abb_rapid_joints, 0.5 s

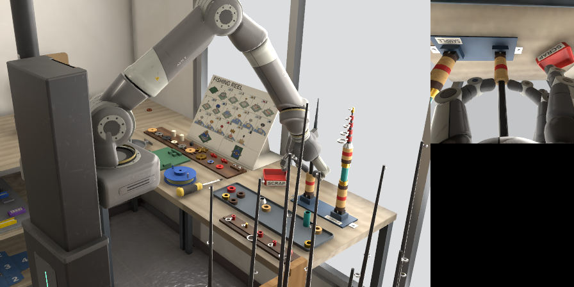R joints 28 42 6 104 -137 -14 38, 683 -214 114, 46 2 -89, 10 99 7, 22, tips 0 -25 158, 30 95 176, 0 20 161, -30 96 176. Torso joints 795. Base. Camera -603 -1043 856, 65 65 -39, 71 -70 1
MoveAbsJ [28.4,42.0,5.9,103.8,-136.5,-14.5,37.8], vmax, fine, tool0;
g_MoveTo 21.8;
Set_thumb [0.0,-25.3,158.0];
Set_index [30.3,95.1,176.4];
Set_middle [0.0,19.8,160.7];
Set_ring [-30.3,95.9,176.2];
Set_torso [794.7];
Set_base [0.0,0.0,0.0];

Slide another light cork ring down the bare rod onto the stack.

g_MoveTo 28.0;
Set_thumb [0.0,-29.5,157.9];
Set_index [30.3,95.0,176.5];
Set_middle [0.0,23.9,160.7];
Set_ring [-30.3,95.8,176.3];
